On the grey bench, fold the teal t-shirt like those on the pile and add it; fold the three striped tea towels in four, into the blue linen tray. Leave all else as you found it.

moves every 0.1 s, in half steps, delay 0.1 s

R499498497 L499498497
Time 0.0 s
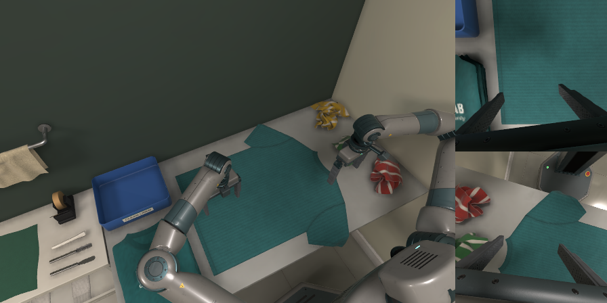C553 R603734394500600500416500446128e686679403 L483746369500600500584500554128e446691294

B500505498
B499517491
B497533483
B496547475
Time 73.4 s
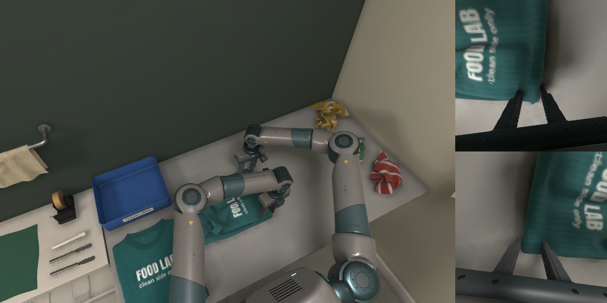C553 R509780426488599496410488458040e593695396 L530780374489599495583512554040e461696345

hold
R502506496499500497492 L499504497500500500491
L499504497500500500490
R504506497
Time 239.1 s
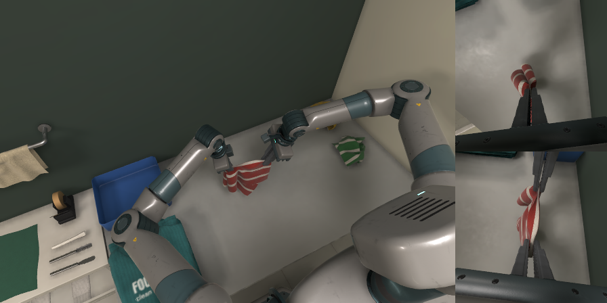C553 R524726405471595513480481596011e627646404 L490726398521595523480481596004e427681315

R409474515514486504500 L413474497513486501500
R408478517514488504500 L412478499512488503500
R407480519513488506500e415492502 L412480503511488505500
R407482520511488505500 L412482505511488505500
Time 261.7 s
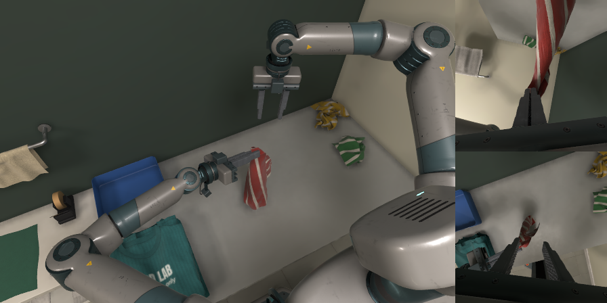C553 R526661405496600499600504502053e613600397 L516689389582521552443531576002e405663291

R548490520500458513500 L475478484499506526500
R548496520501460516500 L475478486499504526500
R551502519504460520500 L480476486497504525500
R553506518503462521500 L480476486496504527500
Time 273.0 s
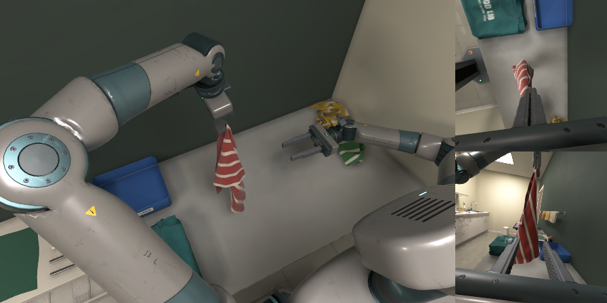C553 R545704400407500463463500593053e673680376 L488644375508598517457488589002e439566290

hold
R487494490500496500500
R474492479498492499497
R454490467496486500500
R439488456494482499496
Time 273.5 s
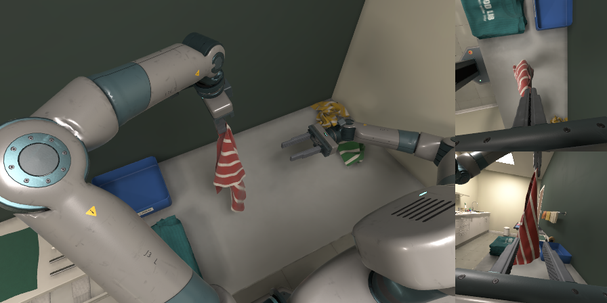C553 R544704399408500461461500592051e672681377 L488644375508598517457488589002e439566290

R431486450494480499500
R425486447494478499497e431514538
R425484447492478498500
R425486447492478498497
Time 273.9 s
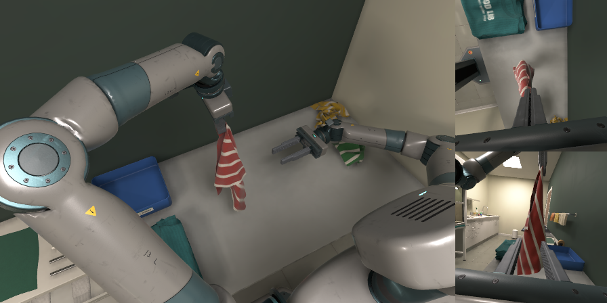C553 R533702393412498452452504588044e663684381 L488644375508598517457488589002e439566290

R427484448492478498500
R430486447494478499500
R438486453494482499500
R451490464496486500500
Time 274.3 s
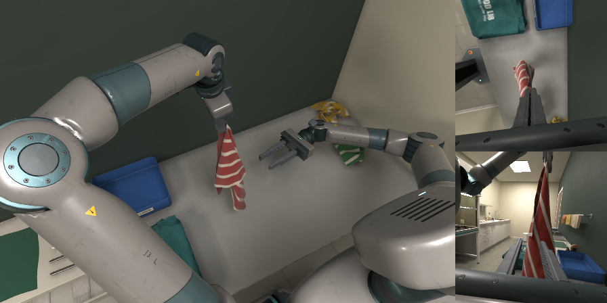C553 R522700385419496441441508581041e651686387 L488644375508598517457488589002e439566290

R469494477
R486496487500496500500 L500498496
hold
hold
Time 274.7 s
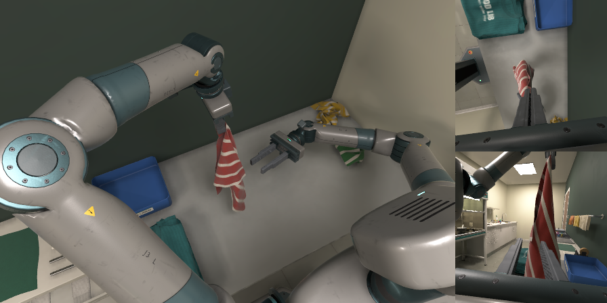C553 R515699380423495437436510577041e644688389 L488644375508598517457488589002e439566290

hold
R499498497
hold
R498498495500500500494
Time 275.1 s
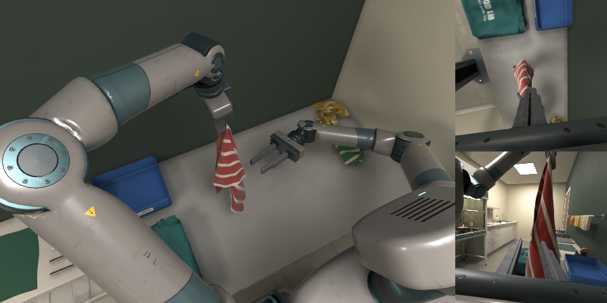C553 R515699380423495436436509576041e644687389 L488644375508598517457488589002e439566290

R493496488
R485496480500500500489
R475494468
R468494461e480502506
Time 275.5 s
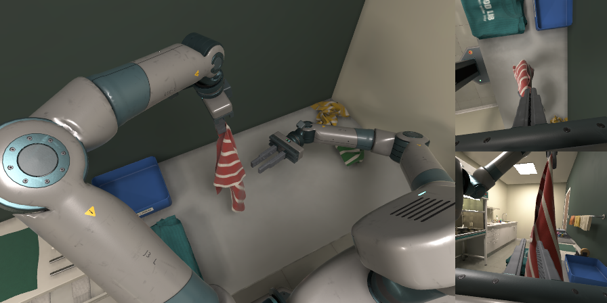C553 R514698379423495436436509576024e644688389 L488644375508598517457488589002e439566290

R462494458
R460494457
R457496460
R459494461
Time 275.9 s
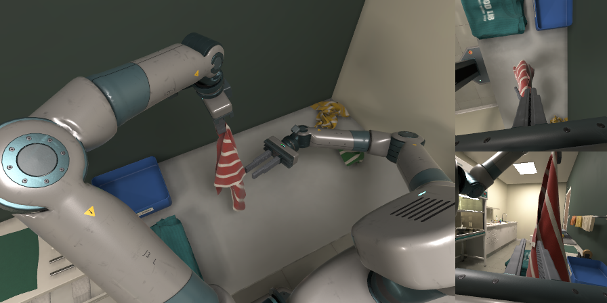C553 R508698373423495436436509576024e641688390 L488644375508598517457488589002e439566290

R464496468
R472496476
hold
hold
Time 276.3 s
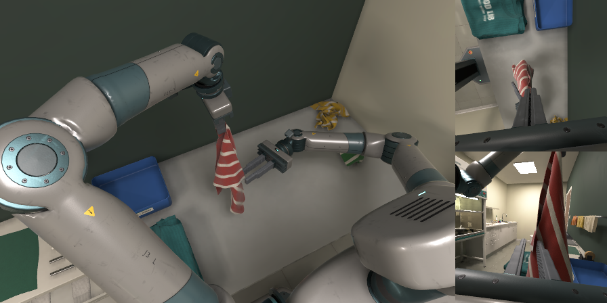C553 R502697368423495436436509576024e637690390 L488644375508598517457488589002e439566290

hold
hold
hold
hold
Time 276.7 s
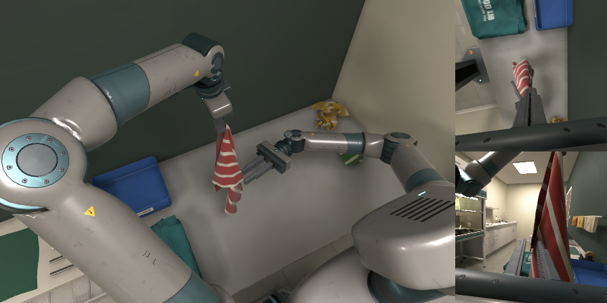C553 R502697367423495436436509576024e636690390 L488644375508598517457488589002e439566290

hold
R499498497500500500491
R497498496
R496498494
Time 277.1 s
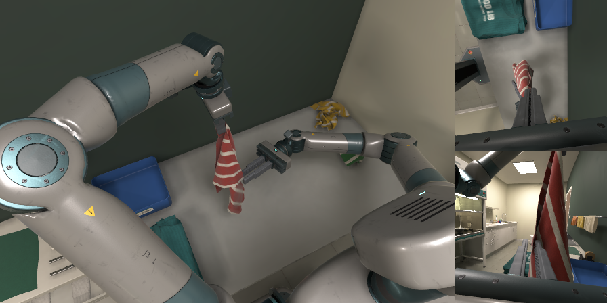C553 R502697368423495436436509576015e636690390 L488644375508598517457488589002e439566290

R495500491
R494500489
R492500485
R490500484
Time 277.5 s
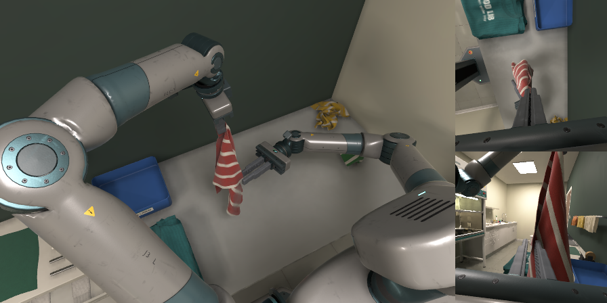C553 R501698367423495436436509576015e635690390 L488644375508598517457488589002e439566290

R487500485
R487498485
R490498489
hold
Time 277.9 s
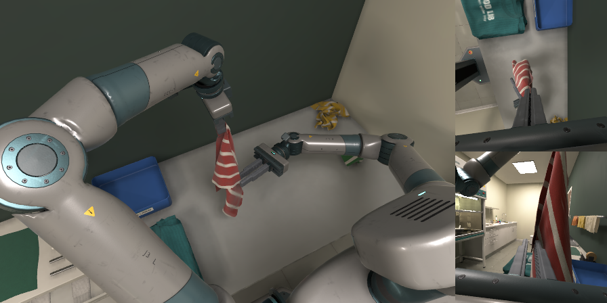C553 R499698365423495436436510576015e634691390 L488644375508598517457488589002e439566290

hold
R501498498500500500484
hold
hold
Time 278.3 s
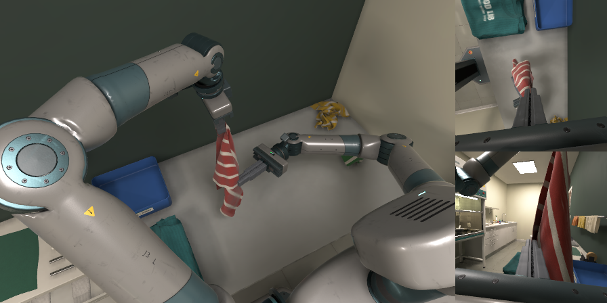C553 R499698364423495436436510576001e633691390 L488644375508598517457488589002e439566290

hold
hold
hold
hold
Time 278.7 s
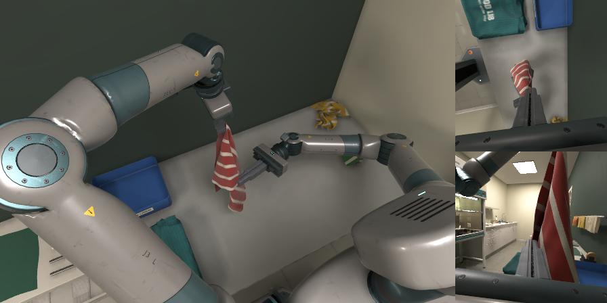C553 R499698364423495436436510576001e633691390 L488644375508598517457488589002e439566290

hold
hold
hold
hold
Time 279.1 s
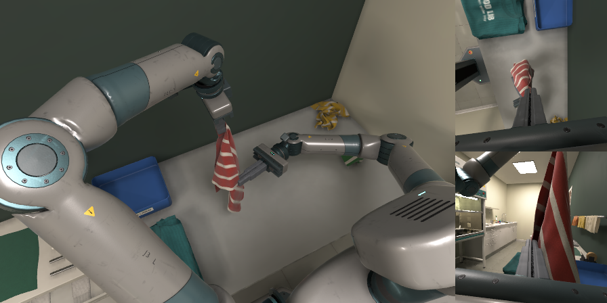C553 R499698364423495436436510576001e633691390 L488644375508598517457488589002e439566290

hold
hold
hold
hold
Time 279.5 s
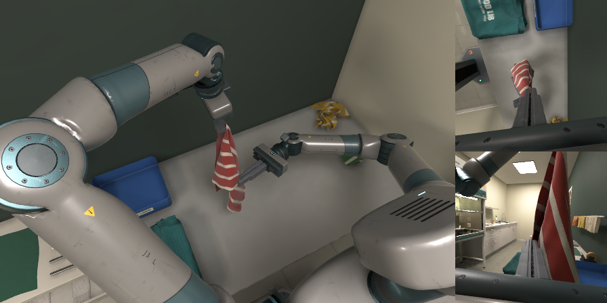C553 R499698364423495436436510576001e633691390 L488644375508598517457488589002e439566290

hold
hold
hold
hold
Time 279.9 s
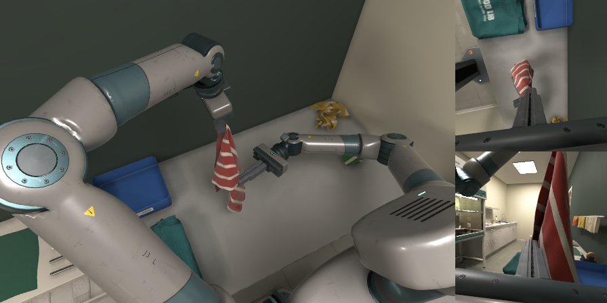C553 R499698364423495436436510576001e633691390 L488644375508598517457488589002e439566290

hold
hold
hold
hold
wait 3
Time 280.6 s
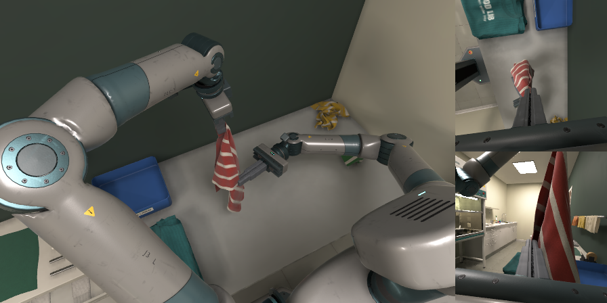C553 R499698364423495436436510576001e633691390 L488644375508598517457488589002e439566290

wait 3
R509498500504500495500 L498500495
R517496506509502491500 L495502491
R530494512515504483500 L491504487501500503500
R539492516519504478500 L488504483
R546488519522506473500e545400527 L486506482500500504500
